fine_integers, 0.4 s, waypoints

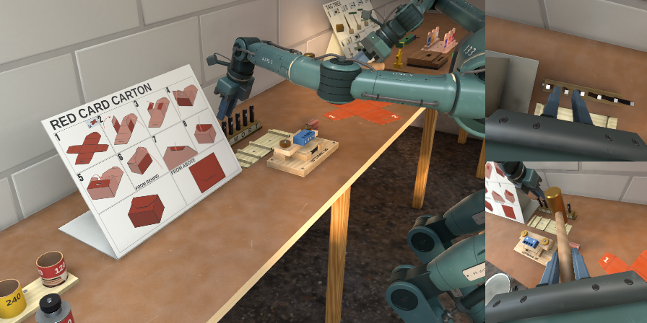R 435 -33 198, 66 34 -67, 46 -89 0, 23. L 709 208 109, 40 -1 -92, -12 -99 -4, 22. Base. Camera 38 1268 613, 45 -76 -47, -87 -49 -4
43480,-3279,19840,-26329,-6442,-11641,2276,70922,20776,10869,-30552,2008,-6376,2245,0,0,0

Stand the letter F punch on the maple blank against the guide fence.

43418,-3279,20143,-26159,-6404,-11933,0,71283,20615,7843,-30546,1723,-6572,2245,-3,-2,-1
